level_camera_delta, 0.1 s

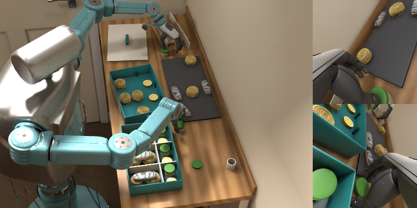R 98 1348 1207, 20 98 -5, 22 0 97, 51, tips 16 13 124, 21 80 125, 4 80 125. L 73 1333 1689, 0 100 -1, -93 0 36, 51, tips 15 -14 124, 21 -80 126, 4 -80 125. Base. Camera 1386, 0 71 70, 100 0 0

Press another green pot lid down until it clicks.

R500500500500500500501t500500500i500499500m500500500 L500507500500500500501t500500500i500500500m500500500 B500500500
